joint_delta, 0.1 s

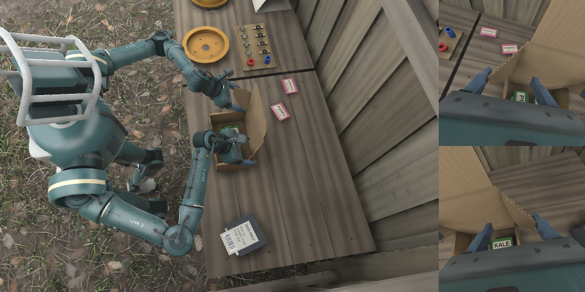R joints 83 36 -77 107 44 -84 -112, 577 -119 181, 72 1 -69, 1 -100 1, 84. L joints 75 29 -67 105 38 -90 -116, 581 99 182, 72 -1 -69, -1 -100 -1, 84. Torso joints 363. Base. Camera 407 -508 1171, 7 39 -92, 99 -16 0

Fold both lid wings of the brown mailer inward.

R513464507472539443525499 L514463502471523443528499 B500500500
